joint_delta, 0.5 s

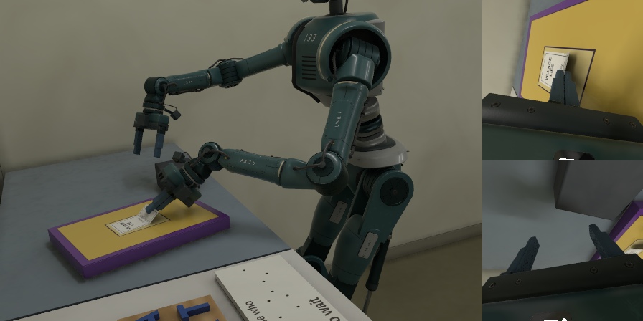R joints 71 29 -72 71 -106 71 -4, 617 -129 939, 27 27 -93, -69 72 1, 85. L joints 26 34 -39 98 4 -56 -26, 598 229 882, 82 3 -57, -54 -29 -79, 0. Torso joints 431. Base. Camera 483 1564 1385, -9 -95 -29, -99 12 -9

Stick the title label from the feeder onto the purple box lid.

L500500500500500500500513
